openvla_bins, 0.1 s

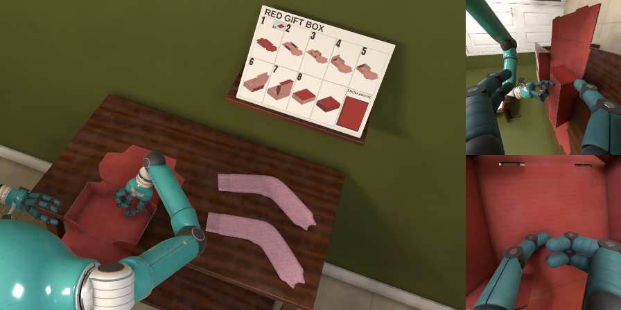R -360 195 1697, -48 73 49, -84 -54 -1, 0, tips 0 1 145, 12 11 108, -12 12 108. L -562 185 1568, 92 39 11, -32 52 79, 98, tips 0 59 146, 12 -57 147, -12 -57 147. Base. Camera 1455, 13 -66 -74

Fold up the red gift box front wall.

128 128 128 128 128 128 22 128 128 128 128 128 128 128 128 128 125 133 128 131 132 124 186 128 124 128 128 131 128 128 131 128 128 128 128
